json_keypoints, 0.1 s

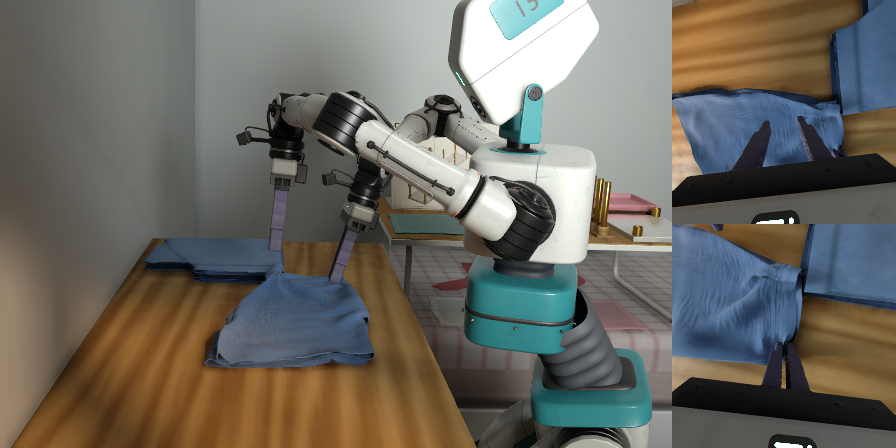R 432 -106 800, 25 18 -95, 37 -93 -7, 7. L 513 50 902, 6 11 -99, 32 -94 -9, 50. Base. Camera -8 1511 1288, 26 -94 -22, -96 -27 4
{"right": {"points": [401.7, -126.8, 914.6, 426.8, -93.2, 801.4, 436.8, -118.0, 799.4]}, "left": {"points": [506.7, 36.1, 1021.2, 524.6, 16.6, 899.0, 501.9, 82.7, 905.2]}, "base": [0.0, 0.0, 0.000]}

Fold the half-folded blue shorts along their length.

{"right": {"points": [399.3, -123.7, 910.9, 424.4, -91.3, 797.4, 434.1, -115.4, 795.6]}, "left": {"points": [507.4, 36.0, 1020.8, 525.2, 16.5, 898.7, 502.6, 82.6, 904.9]}}
